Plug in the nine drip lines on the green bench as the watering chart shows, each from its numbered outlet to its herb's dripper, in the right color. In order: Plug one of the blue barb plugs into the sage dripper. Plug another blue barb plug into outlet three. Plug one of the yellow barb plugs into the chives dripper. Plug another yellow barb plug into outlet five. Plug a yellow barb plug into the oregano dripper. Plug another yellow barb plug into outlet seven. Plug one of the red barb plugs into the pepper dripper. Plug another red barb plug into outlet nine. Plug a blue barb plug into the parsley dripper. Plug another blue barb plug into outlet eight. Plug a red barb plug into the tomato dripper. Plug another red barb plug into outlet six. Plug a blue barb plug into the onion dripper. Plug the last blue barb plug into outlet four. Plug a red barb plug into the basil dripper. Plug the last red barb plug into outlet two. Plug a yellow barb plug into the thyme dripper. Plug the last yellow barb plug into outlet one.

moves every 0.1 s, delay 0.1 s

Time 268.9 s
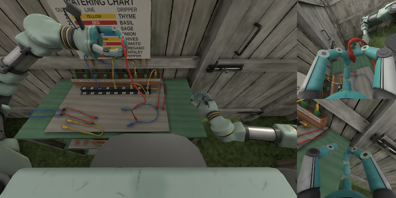C553 R580617349492522597600500509017t500466647i508504647m494504646e642572267 L488539336599515496499484401008t500526631i505502632m496500632e380560299 E500553

hold
hold
hold
hold
hold
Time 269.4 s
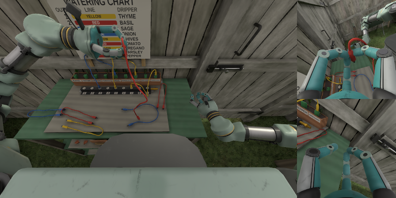C553 R580617349492522597600500509017t500466647i508504647m494504646e642572267 L488539336599515496499484401008t500526631i505502632m496500632e380560299 E500553

hold
hold
hold
hold
hold
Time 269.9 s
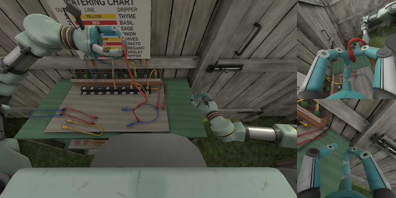C553 R580617349492522597600500509017t500466647i508504647m494504646e642572267 L488539336599515496499484401008t500526631i505502632m496500632e380560299 E500553

hold
hold
Rt500498500i501501500m499500500
Rt500489503i514508505m486508505
Rt500475504i532519507m468519508
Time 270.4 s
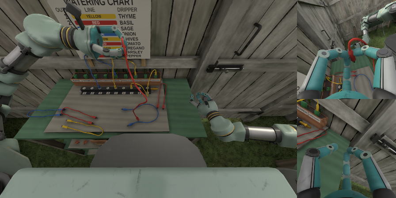C553 R580617349492522597600500509019t500466647i508505647m493504646e642572267 L488539336599515496499484401008t500526631i505502632m496500632e380560299 E500553

Rt500460501i548528504m451528505
Rt500465498i547527497m454527499
Rm467519495
Rt500490498i521512493m478513493
Rt500495498 Li482506483m517508483
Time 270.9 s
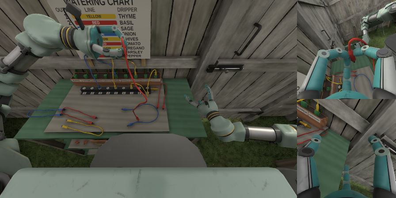C553 R580617349492522597600500509132t500422648i563536650m438536651e642572267 L488539336599515496499484401008t500526631i505502632m496500632e380560299 E500553

Rt500496499 Li483506483m516508483
Rt500497499 Li482506483m517508483
Rt500507500i498499499m502499499
Rt500518505i485491505m515491505
Rt500524506i479488506m521488506
